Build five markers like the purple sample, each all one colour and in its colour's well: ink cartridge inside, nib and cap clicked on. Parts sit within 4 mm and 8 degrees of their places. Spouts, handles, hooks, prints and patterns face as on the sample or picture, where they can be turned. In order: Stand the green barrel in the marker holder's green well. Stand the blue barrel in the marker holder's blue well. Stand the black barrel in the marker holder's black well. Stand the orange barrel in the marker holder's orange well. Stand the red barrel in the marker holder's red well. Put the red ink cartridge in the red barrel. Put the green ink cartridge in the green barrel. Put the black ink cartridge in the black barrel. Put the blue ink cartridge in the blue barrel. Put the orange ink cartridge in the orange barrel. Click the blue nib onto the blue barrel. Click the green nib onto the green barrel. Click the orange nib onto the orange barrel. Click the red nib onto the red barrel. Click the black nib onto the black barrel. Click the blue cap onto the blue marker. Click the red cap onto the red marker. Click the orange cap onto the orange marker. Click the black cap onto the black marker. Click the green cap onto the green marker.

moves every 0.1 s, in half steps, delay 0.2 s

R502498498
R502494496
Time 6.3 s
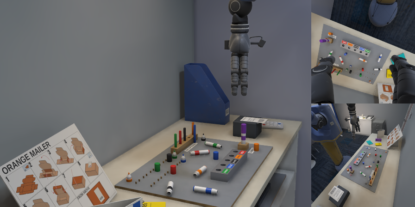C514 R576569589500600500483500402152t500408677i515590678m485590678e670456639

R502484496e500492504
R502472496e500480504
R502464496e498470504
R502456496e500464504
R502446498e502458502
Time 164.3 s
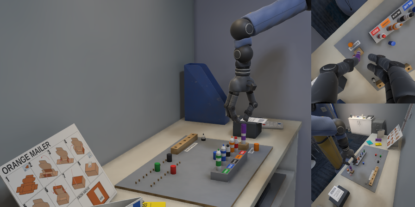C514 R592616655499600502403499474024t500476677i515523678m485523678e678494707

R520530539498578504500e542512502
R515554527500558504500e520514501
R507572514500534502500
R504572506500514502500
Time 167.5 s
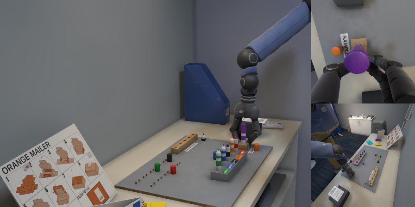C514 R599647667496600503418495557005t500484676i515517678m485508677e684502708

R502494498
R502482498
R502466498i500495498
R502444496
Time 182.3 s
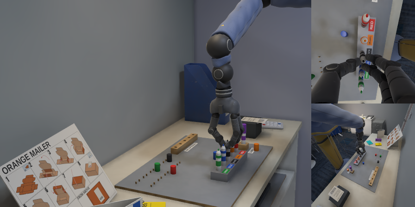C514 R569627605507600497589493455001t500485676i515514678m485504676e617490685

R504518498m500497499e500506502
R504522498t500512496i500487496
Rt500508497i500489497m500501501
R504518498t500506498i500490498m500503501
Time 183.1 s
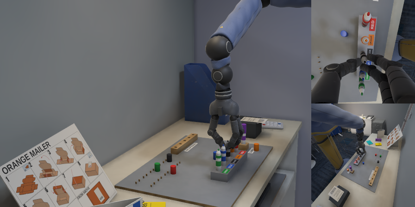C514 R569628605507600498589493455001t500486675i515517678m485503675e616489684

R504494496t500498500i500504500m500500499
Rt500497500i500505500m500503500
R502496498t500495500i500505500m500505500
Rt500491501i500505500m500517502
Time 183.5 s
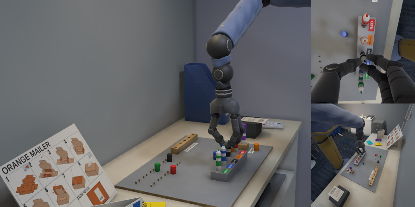C514 R569627605507600497589493455004t500484675i515520678m485502674e617489685

Ri500502500m500517503
Rt500496501m500515503
hold
R502486496m500504501
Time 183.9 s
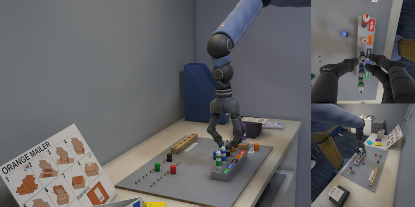C514 R569627605507600497589493455023t500476676i515524678m485519677e617489685

R502468498t500499500
R500452504500502500500
R495442514500504500500t500498500i500501500m500502500
R488454537500512500500m500502500e537476522
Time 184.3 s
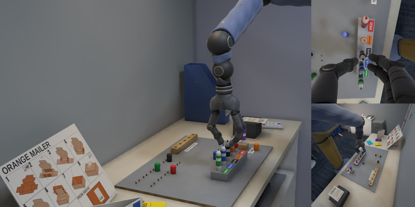C514 R569623605507600497589493454025t500475677i515524678m485523678e618488685

R476478569500522502500m500502500e551490529
R471508587502526502500e552510533
R471530591502526502500e539522524
R478554567502520500500
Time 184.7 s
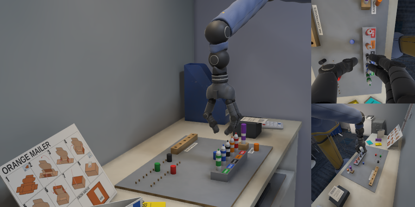C514 R564617619505600496581494442028t500474677i515524678m485525678e629484691

R488576537502512500500
R495572514502506502500
R500552502
R504526496
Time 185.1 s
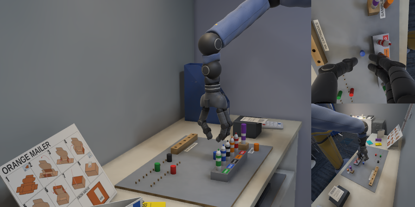C514 R561631630505600496574494434028t500474677i515524678m485525678e630491692

hold
R502498496
hold
hold
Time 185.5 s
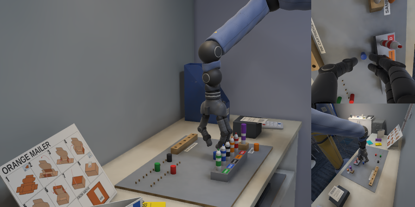C514 R561635630504600497574495433028t500474677i515524678m485525678e629493692

hold
R502510498e498502500
R504522498
R504528498e500532502
R502530500i500499500
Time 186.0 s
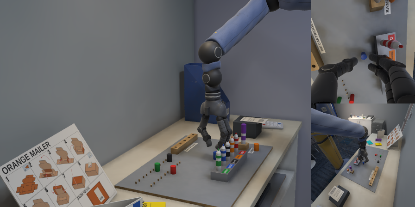C514 R561637630504600497575495434028t500474677i515524678m485525678e628494692

R502528500t500503499i500497499m500497499
R502520498t500503500i500496500m500497500
R502510498t500505500i500494500m500495500e506522502
R502504498
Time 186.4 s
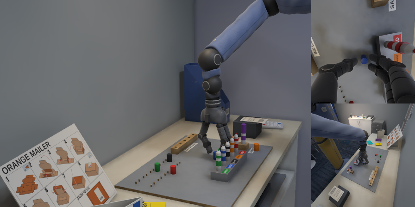C514 R561644630504600496575494434026t500475676i515523678m485524678e628499691

R502500498t500504500i500494500m500495500
Rt500504500i500494500m500495500
Rt500504500i500494500m500495500
Rt500504500i500494500m500495500
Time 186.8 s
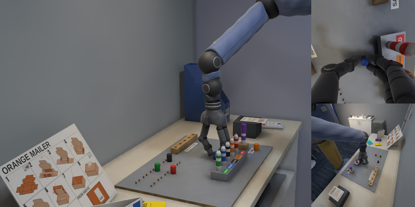C514 R561645630504600497575494434017t500479676i515518678m485520678e628501692

Rt500499500i500499499m500495500
Ri500500499m500495500
Rt500508497i500493497m500496498
Rt500516494i500488496m500493496
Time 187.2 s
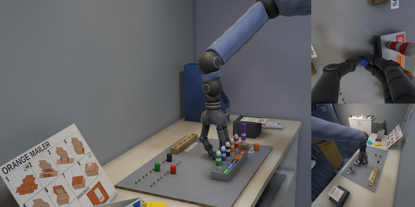C514 R561645630504600497575495434011t500481677i515514679m485515678e629501692

R502494498t500516494i500488496m500493496
R502482498i500488496m500492497
R502468496m500492497
R502444496i500487495
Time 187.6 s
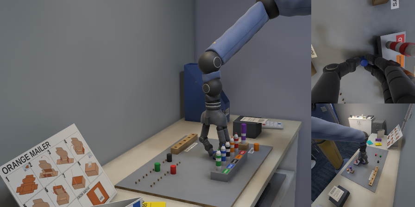C514 R561645630504600497575495434007t500483676i515514678m485513677e629501692

R502424492
R501414476500496500500m500491496e506462502
R504414456500490500500t500515494i500485494m500490496e496460498
R506412426498486500500t500517492i500484493m500488495e481464487
